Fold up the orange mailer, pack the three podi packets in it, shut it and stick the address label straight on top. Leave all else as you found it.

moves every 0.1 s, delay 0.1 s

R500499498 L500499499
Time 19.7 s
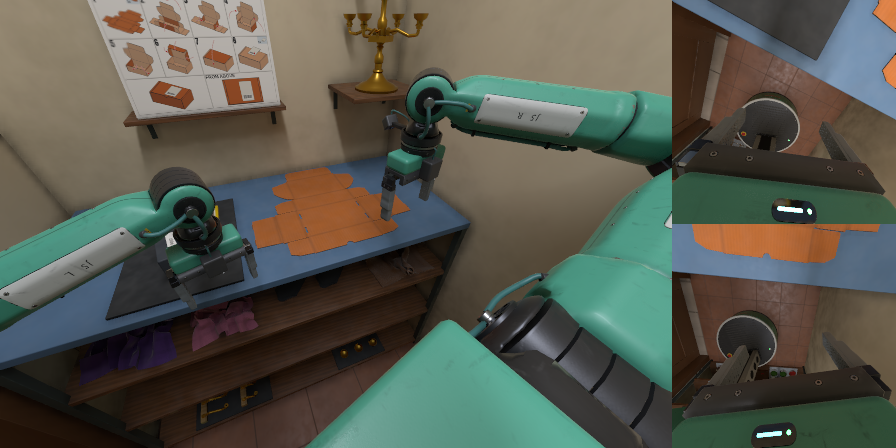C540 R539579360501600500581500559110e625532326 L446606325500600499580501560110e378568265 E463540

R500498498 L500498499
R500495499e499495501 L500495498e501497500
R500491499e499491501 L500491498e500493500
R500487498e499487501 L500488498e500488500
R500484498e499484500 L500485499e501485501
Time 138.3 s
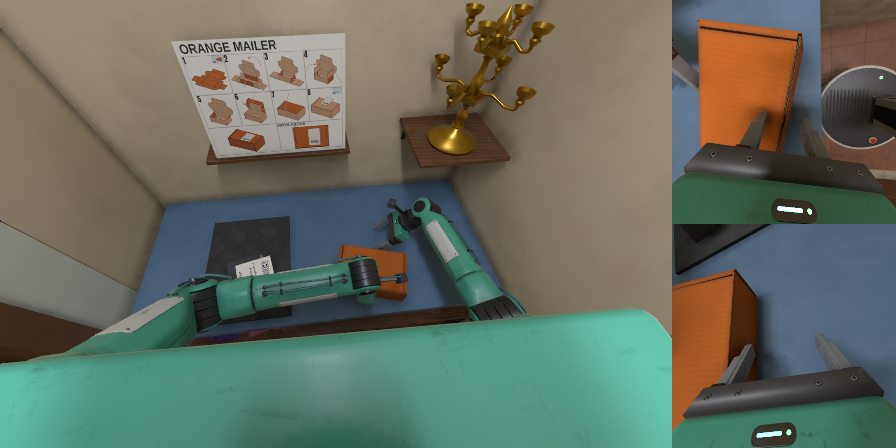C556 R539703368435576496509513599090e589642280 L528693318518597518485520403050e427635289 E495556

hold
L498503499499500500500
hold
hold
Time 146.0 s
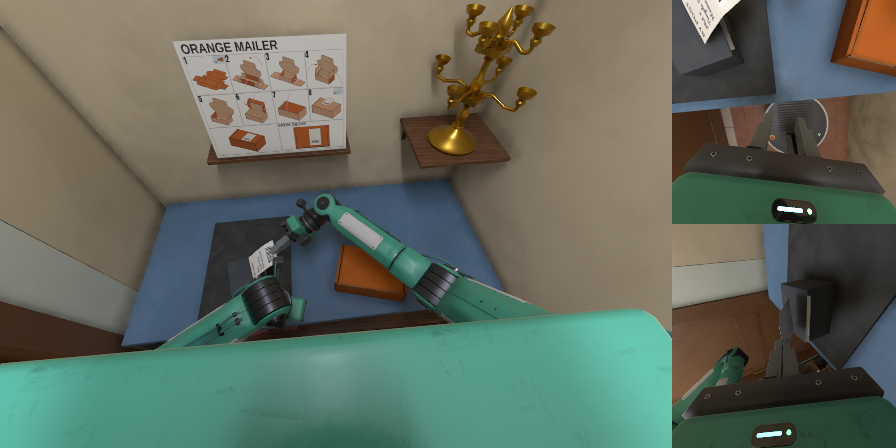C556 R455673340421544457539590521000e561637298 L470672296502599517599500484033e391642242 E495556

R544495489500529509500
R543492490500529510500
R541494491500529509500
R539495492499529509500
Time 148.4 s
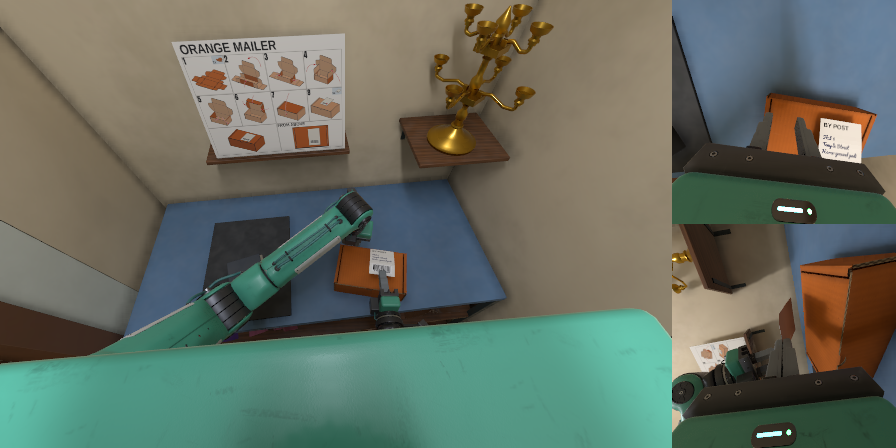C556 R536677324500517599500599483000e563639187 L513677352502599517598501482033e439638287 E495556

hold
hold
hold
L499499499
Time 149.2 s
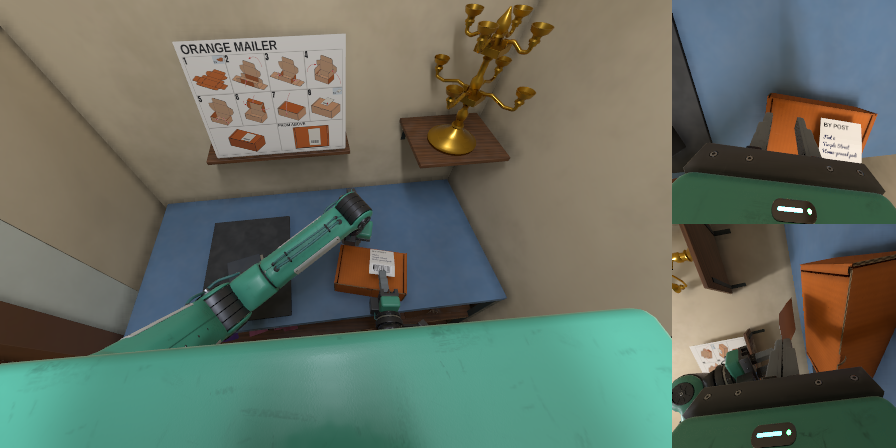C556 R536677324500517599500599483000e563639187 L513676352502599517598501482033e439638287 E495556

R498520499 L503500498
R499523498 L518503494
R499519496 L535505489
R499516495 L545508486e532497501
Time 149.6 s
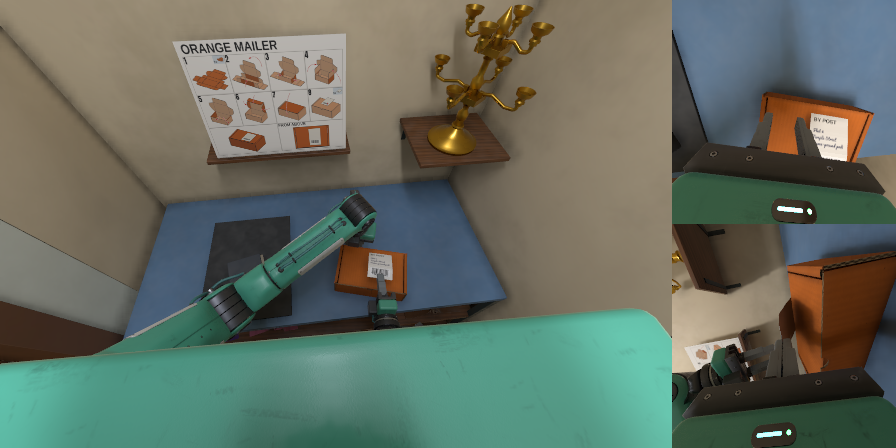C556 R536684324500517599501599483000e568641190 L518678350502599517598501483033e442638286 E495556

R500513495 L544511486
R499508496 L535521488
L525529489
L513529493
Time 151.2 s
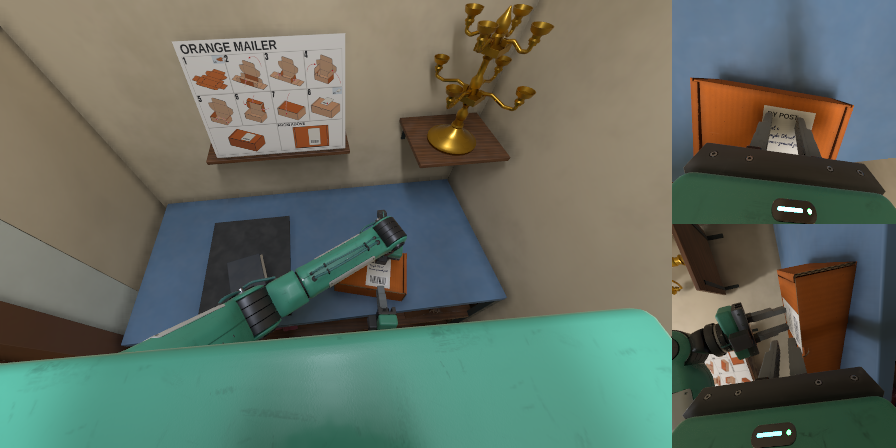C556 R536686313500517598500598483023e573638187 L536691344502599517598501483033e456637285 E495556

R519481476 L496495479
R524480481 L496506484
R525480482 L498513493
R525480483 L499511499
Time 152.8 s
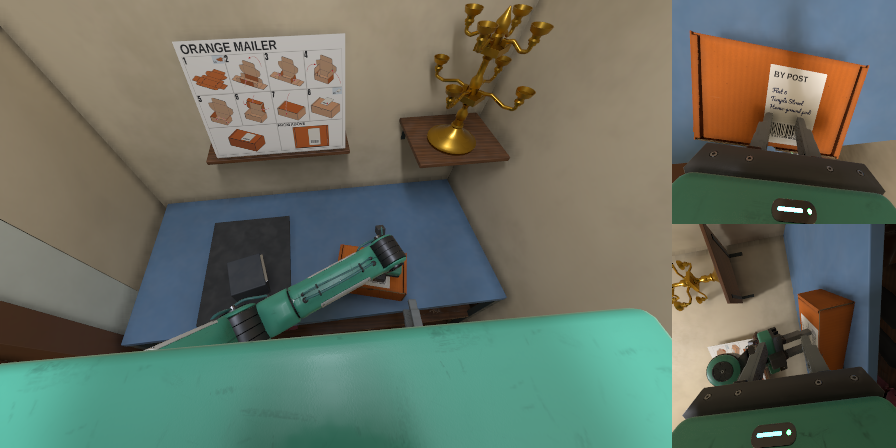C556 R551673299500517599500599483050e589621172 L534691330502599517598501482033e451643277 E495556

L495495479
L496506484
L498513494
L499510499
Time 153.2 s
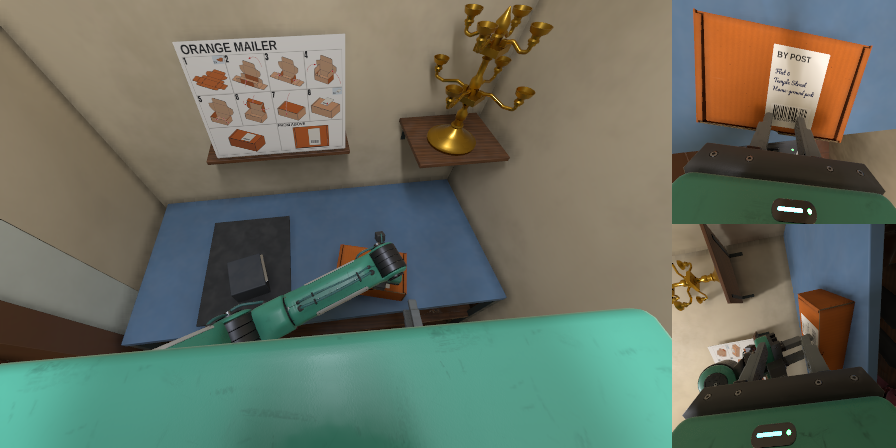C556 R551673299500517599500599483050e589621172 L533691325502599517598501482033e448644275 E495556

hold
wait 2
L500501499
R498499499
hold
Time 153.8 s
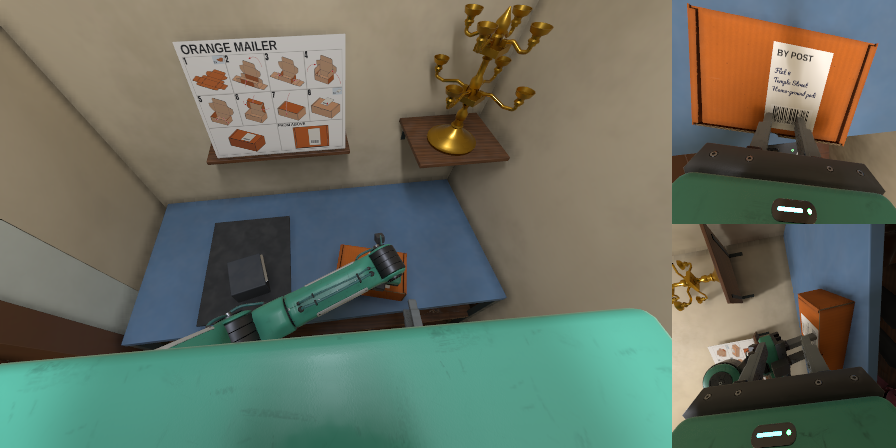C556 R551673299500517599500599483050e589621172 L533693325502599517598501482033e448644274 E495556

hold
hold
L498482500500500500537
L494465501
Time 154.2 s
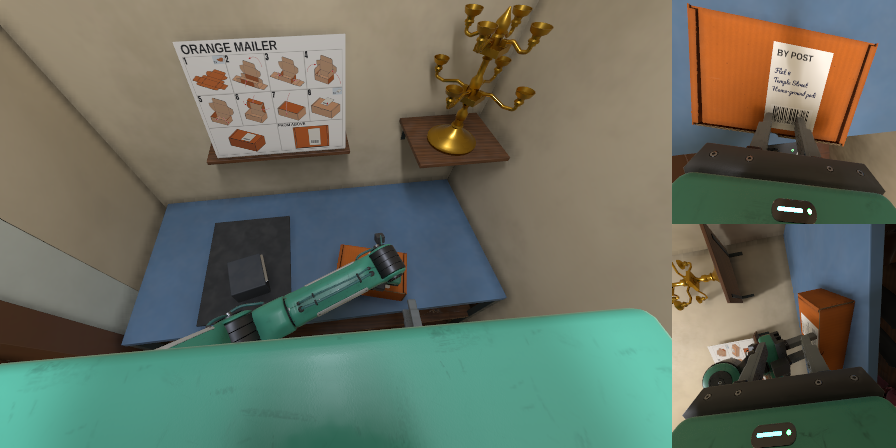C556 R551673299500517599500599483050e589621172 L533692324502599517598501482034e448644274 E495556

L482460504
L469469507
L460477509e468498507
L456482511
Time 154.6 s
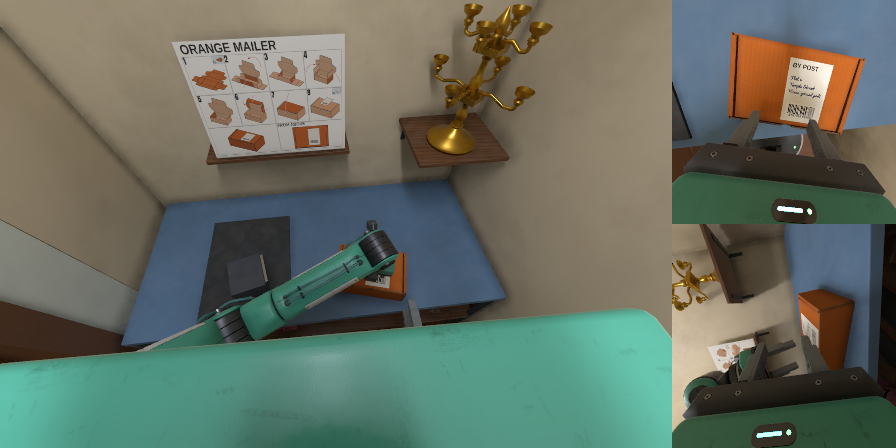C556 R551673299500517599500599483050e588621172 L524678327502599517598501482070e443644276 E495556

L455484511
L456485511
L456485510
L459486509
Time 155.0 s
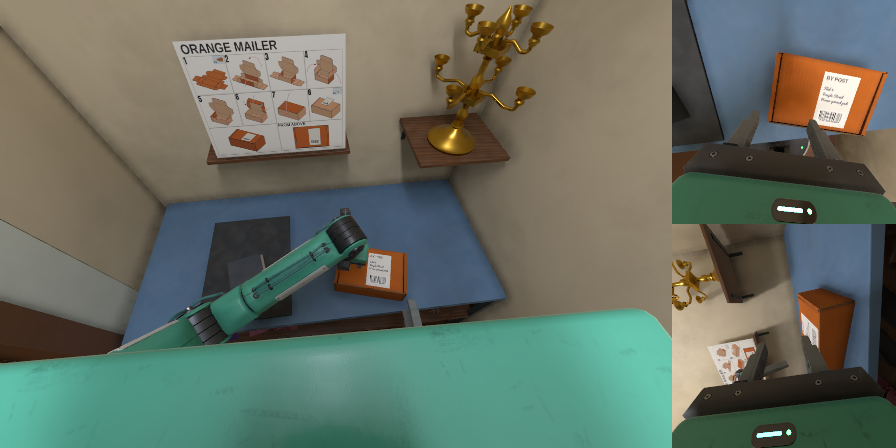C556 R551673299500517599500599483050e589621172 L506672332503599517598500482070e429643278 E495556

L473490506
hold
hold
R501500499
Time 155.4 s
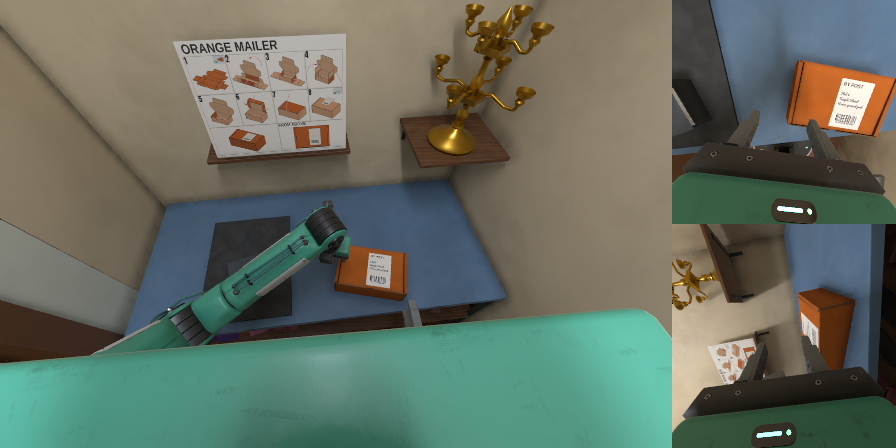C556 R551672299500517599500599483050e589621172 L497668334503599517598500482070e421642278 E495556

hold
hold
hold
hold
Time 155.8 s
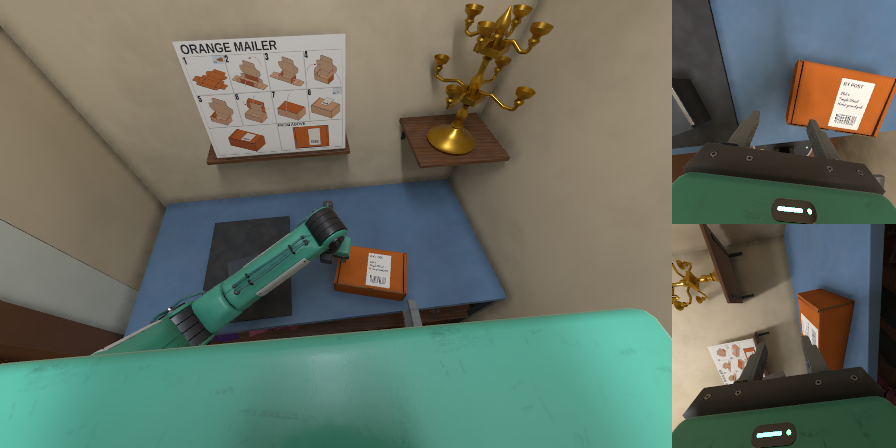C556 R551673299500517599500599483050e589621172 L497668334502599517598501482070e421642278 E495556

hold
hold
hold
L499499499
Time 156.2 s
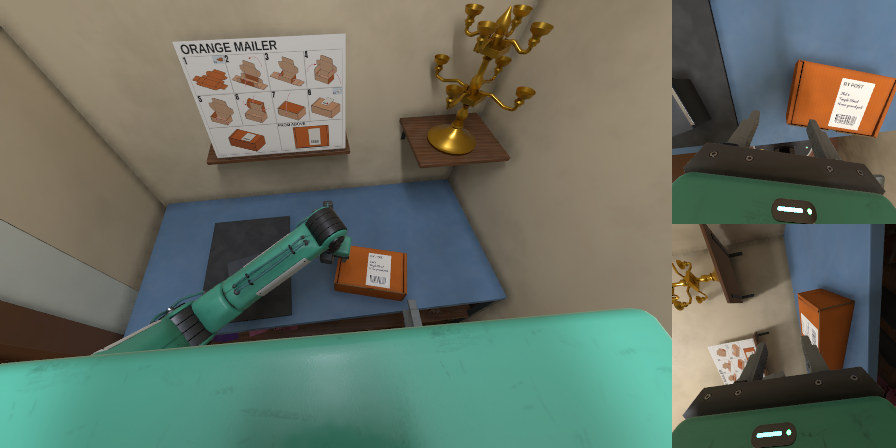C556 R551673299500517599500599483050e589621172 L497668334502599517598501482070e421642278 E495556

hold
hold
hold
hold
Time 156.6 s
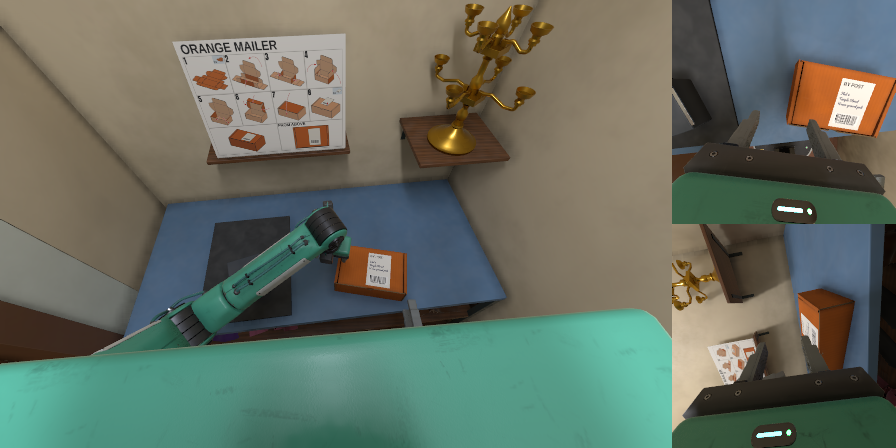C556 R551673299500517599500599483050e589621172 L497668334502599517598501482070e421642278 E495556

done
